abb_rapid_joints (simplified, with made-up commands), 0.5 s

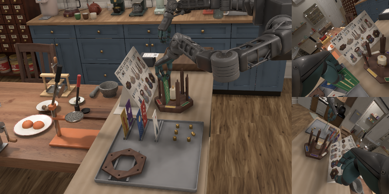R joints 69 68 -67 80 -69 69 125, 574 -409 296, 0 0 -100, 50 87 0, 28, tips 15 26 124, 24 68 125, 6 69 125, -10 41 66. L joints 81 42 -87 109 55 -68 54, 551 90 274, -5 3 -100, -95 31 5, 0, tips 15 -38 124, 21 -52 126, 4 -52 124, -13 -49 122. Torso joints 513. Base. Camera 434 1578 988, 13 -87 -48, -99 -11 -7
T_ROB_R: MoveAbsJ [68.7,67.8,-66.9,79.5,-68.8,68.8,124.5], v10, fine, tool0;
T_ROB_R: g_MoveTo 27.7;
T_ROB_R: Set_thumb [15.4,25.8,123.9];
T_ROB_R: Set_index [24.1,68.3,125.3];
T_ROB_R: Set_middle [6.0,68.7,125.3];
T_ROB_R: Set_ring [-9.9,40.5,65.7];
T_ROB_L: MoveAbsJ [80.5,41.9,-87.1,108.6,55.0,-67.7,54.1], v10, fine, tool0;
T_ROB_L: g_MoveTo 0.0;
T_ROB_L: Set_thumb [15.5,-38.4,124.0];
T_ROB_L: Set_index [20.9,-52.0,125.7];
T_ROB_L: Set_middle [3.8,-51.6,124.1];
T_ROB_L: Set_ring [-12.7,-49.0,122.0];
Set_torso [513.4];
Set_base [0.0,0.0,0.0];

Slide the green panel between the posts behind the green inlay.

T_ROB_R: MoveAbsJ [68.8,67.8,-66.8,79.5,-68.8,68.9,124.6], v10, fine, tool0;
T_ROB_R: g_MoveTo 27.1;
T_ROB_R: Set_thumb [15.4,25.4,124.0];
T_ROB_R: Set_index [24.1,68.3,125.2];
T_ROB_R: Set_middle [6.1,68.2,124.5];
T_ROB_R: Set_ring [-9.9,40.2,65.4];
T_ROB_L: MoveAbsJ [86.8,33.5,-83.9,115.6,61.9,-72.7,50.4], v300, fine, tool0;
T_ROB_L: Set_thumb [17.1,-51.7,118.9];
T_ROB_L: Set_index [20.2,-43.0,122.4];
T_ROB_L: Set_middle [3.9,-50.1,123.3];
T_ROB_L: Set_ring [-12.2,-46.5,120.8];
Set_base [0.0,-0.2,0.0];
